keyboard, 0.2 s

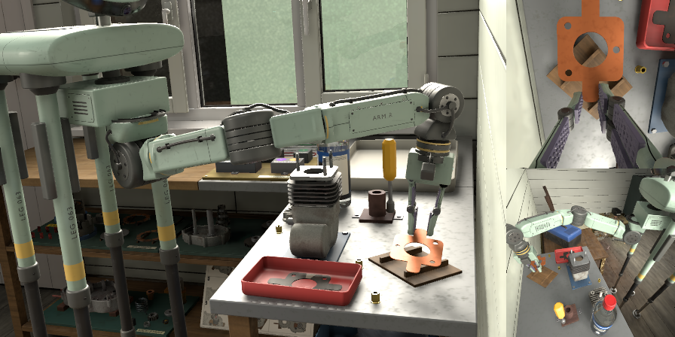R 300 449 1141, -15 99 -1, -93 -13 34, 22. Base. Camera 536, -2 26 97, 100 8 0

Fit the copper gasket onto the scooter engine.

> a7 r48 w9 k2 l1 x9
